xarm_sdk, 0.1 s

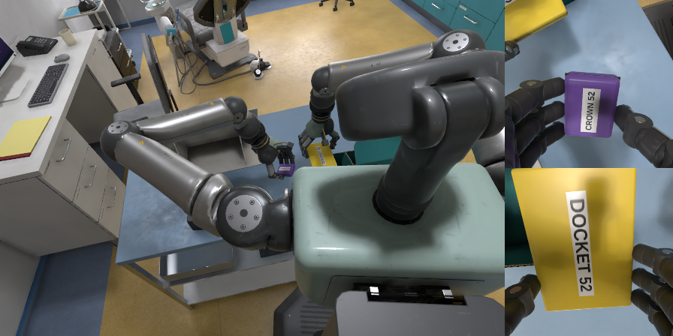R 514 63 128, -1 0 -100, -19 98 0, 80, tips 0 -53 145, 23 45 146, 0 45 146, -23 46 146. L 418 188 136, 1 -41 -91, -94 31 -15, 41, tips 0 30 145, 23 -28 146, 0 -28 147, -23 -28 147. Base. Camera -161 156 893, 60 15 -78, 7 -99 -13
right.set_servo_cartesian([514.2, 63.4, 127.8, 179.8, -0.4, -169.3])
right.set_gripper_position(542)
right.move_thumb(0.0, -52.7, 144.8)
right.move_index(23.0, 45.3, 146.2)
right.move_middle(0.0, 45.5, 146.2)
right.move_ring(-23.0, 45.5, 146.3)
left.set_servo_cartesian([418.1, 188.3, 136.1, -170.7, -22.7, -111.9])
left.set_gripper_position(275)
left.move_thumb(0.0, 30.4, 144.6)
left.move_index(23.0, -28.1, 146.4)
left.move_middle(0.0, -28.1, 146.6)
left.move_ring(-23.0, -27.9, 146.6)
base.move(0.0, 0.0, 0.0)

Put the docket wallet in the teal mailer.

right.set_servo_cartesian([523.1, 43.7, 126.0, 179.6, -0.4, -169.3])
right.set_gripper_position(445)
right.move_thumb(0.0, -40.6, 144.9)
right.move_index(23.0, 38.5, 146.1)
right.move_middle(0.0, 39.7, 146.1)
right.move_ring(-23.0, 39.0, 146.2)
left.set_servo_cartesian([418.5, 185.5, 136.6, -170.7, -22.6, -111.9])
left.set_gripper_position(177)
left.move_thumb(0.0, 21.1, 142.4)
left.move_index(23.0, -22.5, 145.4)
left.move_middle(0.0, -23.1, 145.6)
left.move_ring(-23.0, -22.8, 145.6)
base.move(0.0, -0.2, 0.0)
